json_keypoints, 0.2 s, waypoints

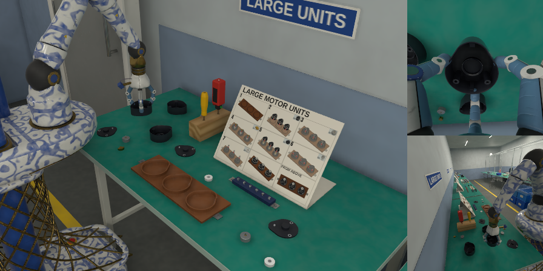R 470 39 86, 0 0 -100, 58 82 0, 78, tips 0 -51 146, 37 21 146, -40 23 146. Base. Camera -415 -1290 871, 59 62 -51, 73 -69 1
{"arm": {"points": [469.5, 38.7, 206.3, 441.6, -0.6, 86.0, 498.1, 78.9, 86.5], "thumb": [0.0, -51.4, 146.4], "index": [37.0, 20.8, 145.9], "middle": [-40.4, 23.2, 146.3]}, "base": [0.0, 0.0, 0.000]}

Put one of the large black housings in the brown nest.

{"arm": {"points": [455.4, 11.2, 220.0, 420.4, -11.8, 100.2, 488.4, 35.1, 99.9], "thumb": [0.0, -31.0, 143.3], "index": [11.0, 6.8, 137.9], "middle": [-13.1, 6.4, 138.2]}, "base": [0.2, 0.2, 0.000]}
